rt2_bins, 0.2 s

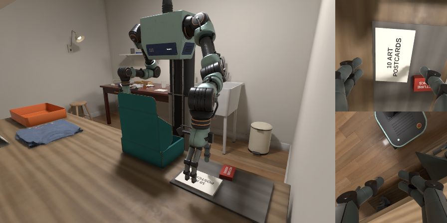R 207 -249 900, 0 0 -100, 50 86 0, 26, tips 0 -22 145, 12 21 147, -12 21 147. L 536 480 873, 0 0 -100, -100 -3 0, 107, tips 0 63 145, 12 -61 147, -12 -61 147. Base. Camera 1013 715 1230, -76 -58 -29, -60 80 -2

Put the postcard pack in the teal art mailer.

0 128 128 128 128 128 128 203 128 128 128 128 128 128 128 128 128 126 127 105 128 128 126 40 128 128 128 128 128 128 128 128 128 128 128 128
